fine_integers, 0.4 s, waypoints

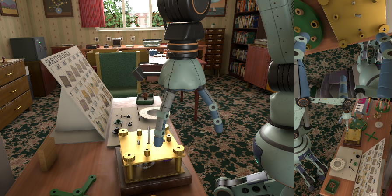R 271 401 149, 0 0 -100, -34 -94 0, 142, tips 0 -82 147, 70 41 147, -71 41 147. Base. Camera 200 816 360, 32 -89 -33, -94 -33 -2
27129,40051,14882,-30936,5398,78,14210,0,-8234,14653,7044,4060,14679,-7060,4119,14676,0,0,0

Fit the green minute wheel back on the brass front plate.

32256,35892,14887,-31406,-160,97,11667,0,-6638,14599,5586,3235,14625,-5602,3292,14625,1,1,0
